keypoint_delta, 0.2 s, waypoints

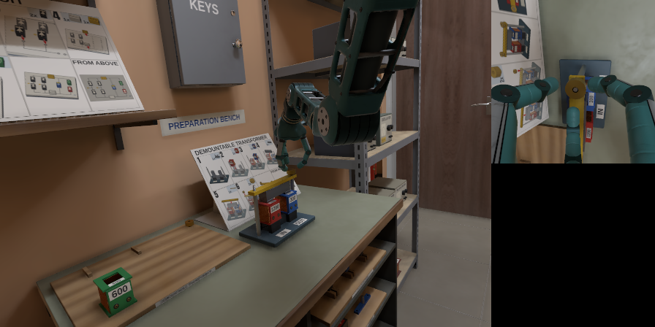R 126 192 876, -3 98 22, 27 22 -94, 42, tips 0 -29 152, 25 15 153, -26 15 153. Base. Camera 1203, -2 20 98, 99 11 0

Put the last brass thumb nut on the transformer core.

R495491476490478536497500535t500499500i500500500m500500500 B500500500
